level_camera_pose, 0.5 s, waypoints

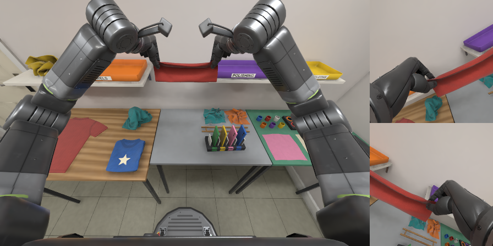R 108 186 486, -13 92 38, 0 -38 92, 0, tips 15 39 125, 16 53 126, 7 45 63, -10 42 56, -22 41 51. L -103 187 487, 15 91 38, 0 38 -92, 0, tips 15 -37 125, 17 -52 126, 7 -45 63, -10 -43 56, -22 -42 51. Base. Head 0 47. Camera 704, 0 73 68, 100 -1 0
R527547371487592538500462592000t500500500i500500500m500500500r500500500l500500500 L474547372515591538500538408000t500500500i500500500m500500500r500500500l500500500 B500500500 E500500

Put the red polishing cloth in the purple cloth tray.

R529548373486591538500461592000t501515494i503483494r501499501 L476548374514591538500538408000t501485495i502515494m500500501 B555397499
